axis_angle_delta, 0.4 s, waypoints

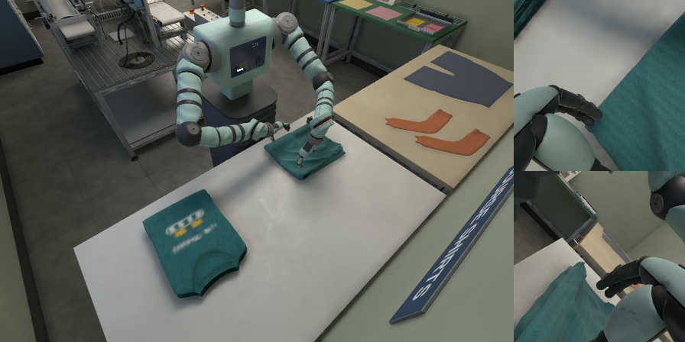R 299 17 98, 2 39 -92, 3 92 39, 73, tips 13 -4 104, 18 82 105, 3 82 105. L 486 12 96, 1 39 -92, 3 92 39, 73, tips 13 3 104, 18 -82 105, 4 -83 105. Base. Camera 919 -626 928, -48 39 -78, 62 78 0

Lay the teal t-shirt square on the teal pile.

right position: -1.1 -5.5 -2.4; rotation: 1.00 0.00 0.04 7.0; gripper: 6.8; thumb: -0.1 0.4 0.0; index: 0.0 -0.3 0.0; middle: 0.0 -0.3 0.0
left position: 0.5 -5.6 -2.3; rotation: 1.00 -0.06 0.01 7.1; gripper: 6.6; thumb: -0.1 -0.3 0.0; index: 0.0 0.3 0.0; middle: 0.0 0.3 0.0
base: 0.0 0.0 0.0
